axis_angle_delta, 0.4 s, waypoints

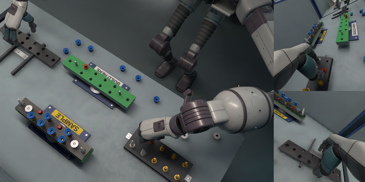R 790 -416 79, 0 0 -100, 100 5 0, 71, tips 22 12 154, 30 104 155, 6 104 155. L 805 294 84, 0 2 -100, -69 72 1, 12, tips 21 -35 153, 23 -81 155, 8 -55 93. Base. Camera 1088 429 1058, -36 -27 -89, -63 78 2

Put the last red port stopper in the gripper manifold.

right position: 0.0 0.0 0.0; gripper: 7.1; thumb: 0.0 0.0 0.0; index: 0.0 0.0 0.0; middle: 0.0 0.0 0.0
left position: 0.1 0.0 -3.2; rotation: 0.45 0.89 0.05 0.1; gripper: 0.4; thumb: 0.0 -0.5 0.0; index: 0.0 0.5 0.0; middle: 0.0 0.0 0.0
base: 0.0 0.0 0.0
